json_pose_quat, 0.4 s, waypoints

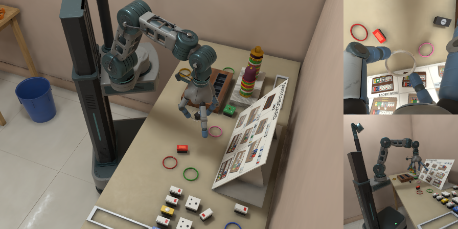R 286 -424 183, 0 0 -100, 100 4 0, 55, tips 0 -37 157, 117 0 144, 0 37 157, -113 0 147. Base. Camera 83 -1279 1134, 8 67 -74, 99 -12 0
{"arm": {"position": [0.286, -0.424, 0.183], "rotation": [0.000, -0.693, -0.721, 0.003], "gripper": 0.055, "thumb": [0.000, -0.037, 0.157], "index": [0.117, 0.000, 0.144], "middle": [0.000, 0.037, 0.157], "ring": [-0.113, 0.000, 0.147]}, "base": [0.000, 0.000, 0.000]}

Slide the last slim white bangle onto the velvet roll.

{"arm": {"position": [0.401, -0.328, 0.214], "rotation": [0.000, -0.619, -0.785, -0.001], "gripper": 0.040, "thumb": [0.000, -0.035, 0.157], "index": [0.118, 0.000, 0.144], "middle": [0.000, 0.033, 0.156], "ring": [-0.114, 0.000, 0.146]}}
